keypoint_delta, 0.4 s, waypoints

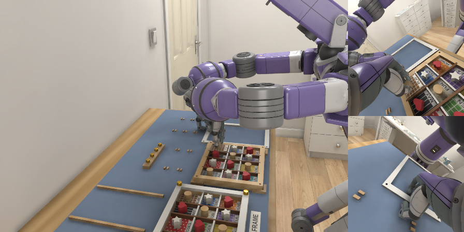R 122 525 1144, 0 100 0, 96 0 -29, 14, tips 18 27 107, 18 67 107, 6 44 75, -10 40 66. L 131 478 955, 6 100 -5, -41 -3 -91, 12, tips 15 -32 124, 24 -59 126, 6 -60 125, -10 -43 56. Base. Camera 531, -2 37 93, 100 5 0

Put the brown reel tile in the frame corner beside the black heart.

R500500500504501499495501502t500500500i500499500m500500500r500500500 L504509491499501523490499501t501486496i499507498m500505498r500500500 B500500500
